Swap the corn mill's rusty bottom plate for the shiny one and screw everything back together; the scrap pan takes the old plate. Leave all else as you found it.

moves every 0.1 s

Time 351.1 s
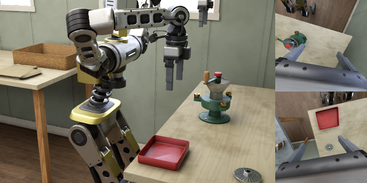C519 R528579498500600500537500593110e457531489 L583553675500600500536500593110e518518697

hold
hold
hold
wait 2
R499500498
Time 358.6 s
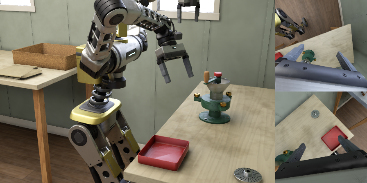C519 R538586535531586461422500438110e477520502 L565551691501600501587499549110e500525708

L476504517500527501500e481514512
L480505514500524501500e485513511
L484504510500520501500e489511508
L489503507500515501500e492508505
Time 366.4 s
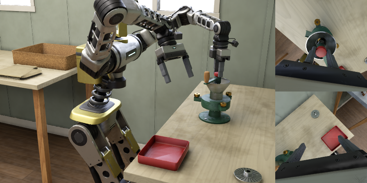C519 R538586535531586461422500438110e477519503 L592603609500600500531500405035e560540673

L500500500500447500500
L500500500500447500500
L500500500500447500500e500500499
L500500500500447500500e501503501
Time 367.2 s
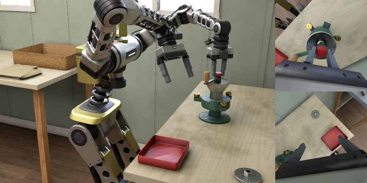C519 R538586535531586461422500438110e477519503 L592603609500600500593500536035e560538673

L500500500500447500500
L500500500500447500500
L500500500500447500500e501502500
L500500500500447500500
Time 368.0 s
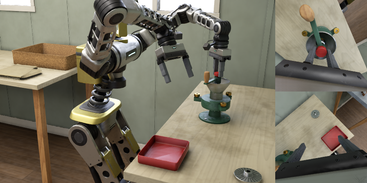C519 R538586535531586461422500438110e477519503 L592603609500600500460500591035e559537673

L500500500500447500500
L500500500500447500500e501501500
L500500500500447500500
L500500500500447500500
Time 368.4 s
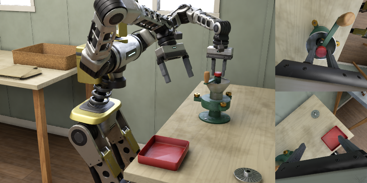C519 R538586535531586461422500438110e477519503 L592603609500600500406500534035e559538673

L500500500500451500500
L500500500500470500500
L500500500500489500500
L500500500500498500500
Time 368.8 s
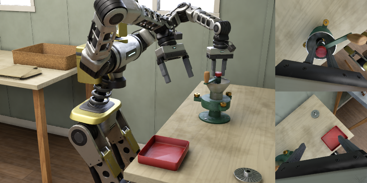C519 R538586535531586461422500438110e477519503 L592603609500600500401500488035e558536672

hold
L500500500500500500510
L500500500500500500509
hold
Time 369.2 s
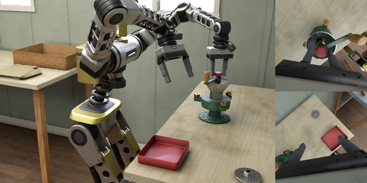C519 R538586535531586461422500438110e477519503 L592603609500600500401500487044e558536672

hold
L500500500500504500500
L500500500500524500500
L500500500500544500500
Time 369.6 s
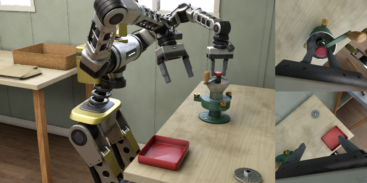C519 R538586535531586461422500438110e477519503 L592603609500600500400500503044e559537673

L500501500500553500500e504509503
L500500500500554500500
L500500500500555500500
L500500500500555500500e503508502
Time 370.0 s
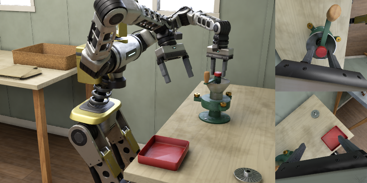C519 R538586535531586461422500438110e477519503 L592603609500600500434500575044e561542674

L500500500500554500500
L500500500500554500500
L500500500500555500500e503507501
L500500500501555500500
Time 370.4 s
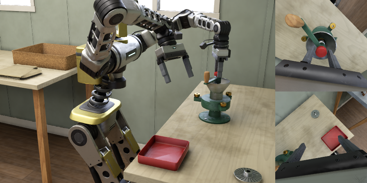C519 R538586535531586461422500438110e477520503 L592603609500600500511500599044e562545675

L500500500500555500500
L500501500500555500500e502506502
L500500500500554500500
L500500500500554500500
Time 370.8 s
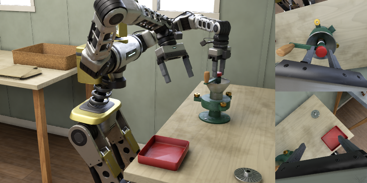C519 R538586535532586461422500438110e477520503 L592603609500600500581500558044e563548675

L500500500500555500500e502505501
L500500500500555500500
L500500500500555500500
L500501500500555500500e501505501
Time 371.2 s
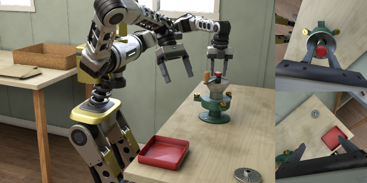C519 R538586535531586461422500438110e477519503 L592603609500600500598500478044e564551676

L500500500500554500500
L500499500500554500500
L500500500500555500500e501504500
L500500500500555500500
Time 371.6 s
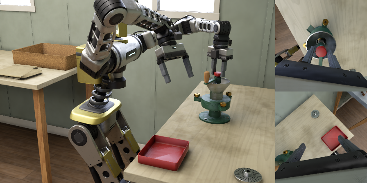C519 R538586535531586461422500438110e477520503 L592603609500600500549500413044e565553676

L500500500500555500500
L500500500500551500500e501504501
L500500500500531500500
L500500500500511500500
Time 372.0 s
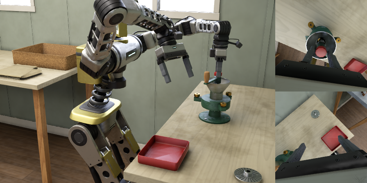C519 R538586535532586461422500438110e477519503 L592603609500600500485500401044e565555676

hold
L500500500500499500478
hold
hold
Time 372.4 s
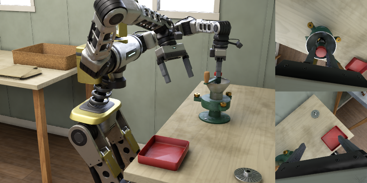C519 R538586535531586461422500438110e477519503 L592603609500600500482500402035e566555676

hold
L500500500500496500500
L500500500500477500500
L500500500500456500500
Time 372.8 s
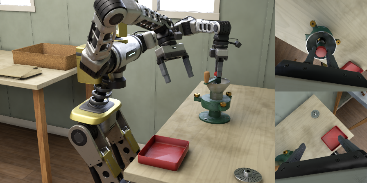C519 R538586535531586461422500438110e477519503 L592603609500600500506500400035e565555676

L500500500500447500500e498493500
L500500500500446500500
L500500500500446500500
L500500500500445500500e498494500
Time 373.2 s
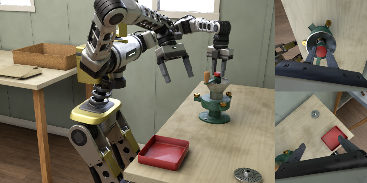C519 R538586535531586461422500438110e477519503 L592603609500600500578500437035e565553676

L500500500500445500500
L500500500500445500500
L500500500500445500500e498493499
L500500500501445500500
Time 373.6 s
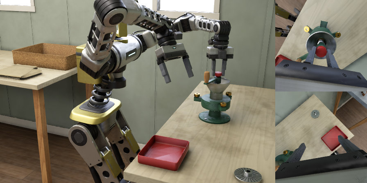C519 R538586535531586461422500438110e477519503 L592603609500600500599500516035e564550676

L500500500501445500500
L500500500500445500500e497492499
L500500500500446500500
L500500500500446500500
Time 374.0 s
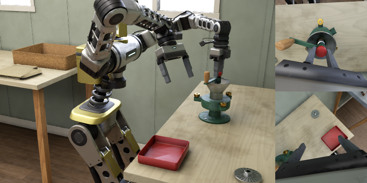C519 R538586535531586461422500438110e477519503 L592603609500600500555500584035e563547675

L500500500500445500500e497492499
L500500500500445500500
L500500500500445500500
L500500500500445500500e497492498
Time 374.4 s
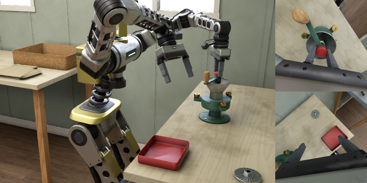C519 R538586535531586461422500438110e477519503 L592603609500600500474500596035e562544675

L500500500500445500500
L500500500500445500500e496490497
L500500500500445500500
L500500500500446500500
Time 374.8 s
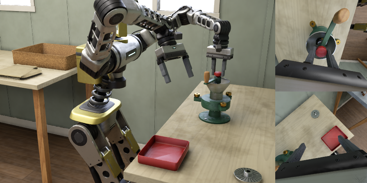C519 R538586535531586461422500438110e477519503 L592603609500600500416500554035e560540674

L500500500500446500500e495490496
L500500500500449500500
L500500500500468500500
L500500500500489500500
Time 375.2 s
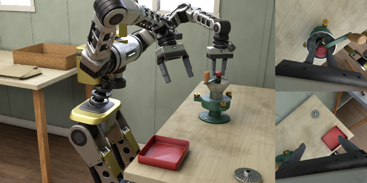C519 R538586535531586461422500438110e477520503 L592602609500600500401500487035e559537672

hold
hold
L500500500500500500510
hold
hold
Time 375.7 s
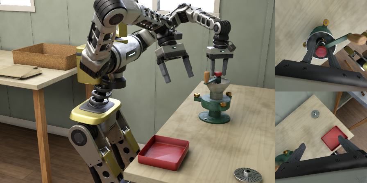C519 R538586535531586461422500438110e477520503 L592602609500600500401500487045e559537672

hold
L500500500500513500500
L500500500500535500500
L500500500500549500500e504507502
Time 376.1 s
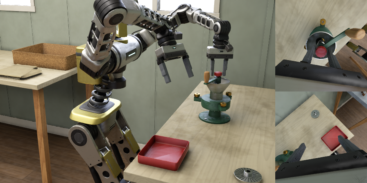C519 R538586535531586461422500438110e477520503 L592602609500600500401500512045e559539673

L500500500500554500500
L500500500500555500500
L500501500501555500500e503508502
L500500500500554500500
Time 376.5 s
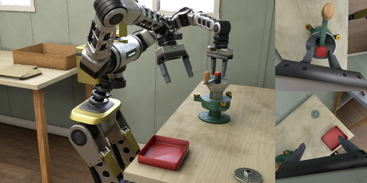C519 R538586535531586461422500438110e477520503 L592603609500600500442500582045e561542674

L500500500500554500500e503507502
L500500500500555500500
L500500500500555500500
L500500500500555500500e502506501
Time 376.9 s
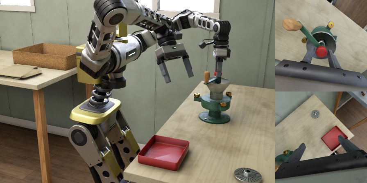C519 R538586535531586461422500438110e477519503 L592602609500600500522500598045e563546675

L500500500500555500500
L500500500500554500500
L500500500500554500500e502505500
L500500500500555500500
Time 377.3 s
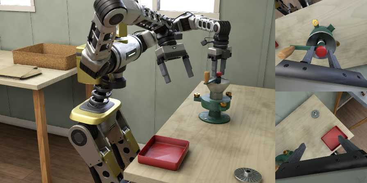C519 R538586535531586461422500438110e477520503 L592603609500600500581500558045e563549676

L500500500501555500500
L500500500500555500500e502505500
L500500500500555500500
L500500500500554500500
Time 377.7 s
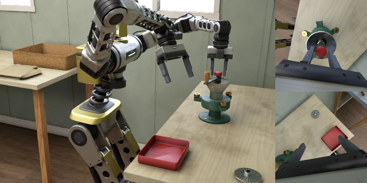C519 R538586535531586461422500438110e477519503 L592602609500600500598500478045e564551676

L500500500500554500500e501504501
L500500500500555500500
L500500500500555500500
L500501500500555500500e501504500
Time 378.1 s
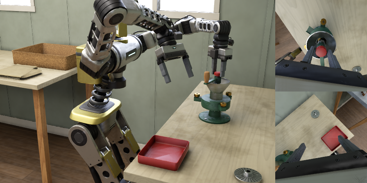C519 R538586535531586461422500438110e477519503 L592602609500600500549500413045e565554676

L500500500500555500500
L500499500500542500500
L500500500500519500500
L500501500500505500500
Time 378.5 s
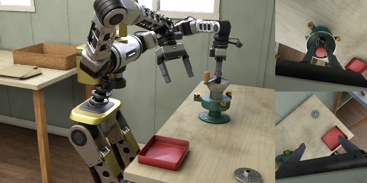C519 R538586535531586461422500438110e477520503 L592602609500600500482500402045e566555676

hold
L500500500500500500478
hold
hold
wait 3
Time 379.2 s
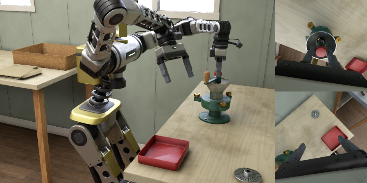C519 R538586535531586461422500438110e477520503 L592603609500600500481500402039e566556676

hold
hold
L500500500500487500500
L500500500500465500500e499495500
